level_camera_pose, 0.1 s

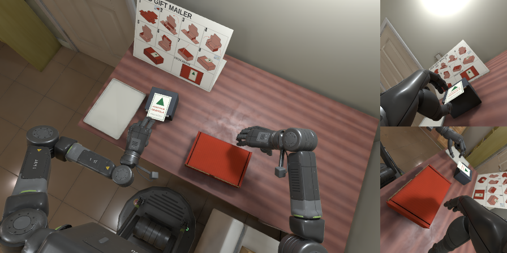R 246 833 168, 17 98 -4, -91 17 39, 96, tips 15 -12 123, 21 105 124, 4 106 126, -13 107 121, -29 105 102. L -150 871 262, 20 70 69, -20 72 -67, 28, tips 15 -25 124, 24 -69 125, 6 -69 125, -10 -40 66, -21 -39 60. Base. Camera 1870, 1 96 29, 100 -1 0
R562708292517598496409517539096t500500500i500500500m500500500r500500500l500500500 L462718315520570569480572433028t500500500i500500500m500500500r500500500l500500500 B500500500

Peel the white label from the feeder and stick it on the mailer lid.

Rt500500501m500500499 L463719316520569569481572434029m500501501r499500500
